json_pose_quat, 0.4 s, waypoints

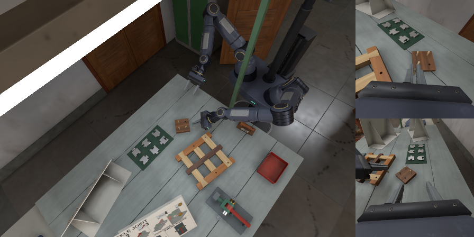R 506 -244 180, 79 22 -57, 26 -97 0, 60. L 622 -55 110, 62 -47 -63, -60 -80 0, 6. Base. Camera 953 365 1251, -21 -41 -89, -80 60 -8
{"right": {"position": [0.506, -0.244, 0.180], "rotation": [0.062, -0.878, -0.117, -0.459], "gripper": 0.060}, "left": {"position": [0.622, -0.055, 0.110], "rotation": [0.137, 0.855, -0.288, 0.409], "gripper": 0.006}, "base": [0.000, 0.000, 0.000]}

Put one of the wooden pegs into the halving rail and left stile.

{"right": {"position": [0.506, -0.245, 0.180]}, "left": {"position": [0.608, 0.102, 0.110], "rotation": [0.051, 0.896, -0.107, 0.428], "gripper": 0.000}}
